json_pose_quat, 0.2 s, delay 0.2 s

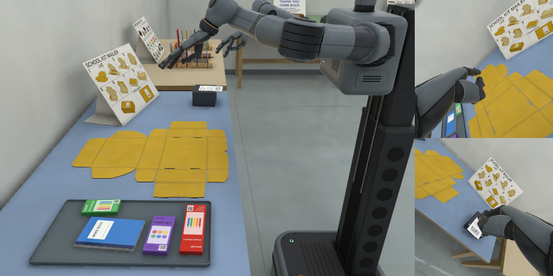R 414 -421 1101, -5 -1 -100, 100 5 -5, 33, tips 45 82 85, 30 115 119, 6 148 105, -22 144 97. L 604 44 1154, -6 1 -100, -100 6 6, 45, tips 33 -81 93, 32 -129 110, 6 -156 98, -22 -144 97. Base. Camera 547 1212 1470, 1 -90 -44, -100 -1 0
{"right": {"position": [0.414, -0.421, 1.101], "rotation": [0.016, -0.690, -0.724, 0.022], "gripper": 0.033, "thumb": [0.045, 0.082, 0.085], "index": [0.030, 0.115, 0.119], "middle": [0.006, 0.148, 0.105], "ring": [-0.022, 0.144, 0.097]}, "left": {"position": [0.604, 0.044, 1.154], "rotation": [0.018, 0.686, -0.727, -0.027], "gripper": 0.045, "thumb": [0.033, -0.081, 0.093], "index": [0.032, -0.129, 0.110], "middle": [0.006, -0.156, 0.098], "ring": [-0.022, -0.144, 0.097]}, "base": [0.000, 0.000, 0.000]}

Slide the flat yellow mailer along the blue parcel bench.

{"right": {"position": [0.465, -0.342, 1.064], "rotation": [0.038, -0.662, -0.747, 0.053], "gripper": 0.037, "index": [0.031, 0.121, 0.116], "middle": [0.006, 0.153, 0.101]}, "left": {"position": [0.602, 0.130, 1.084], "rotation": [0.049, 0.650, -0.755, -0.068], "thumb": [0.033, -0.082, 0.092], "index": [0.032, -0.133, 0.106], "middle": [0.006, -0.153, 0.101], "ring": [-0.021, -0.144, 0.097]}, "base": [0.000, 0.000, 0.001]}
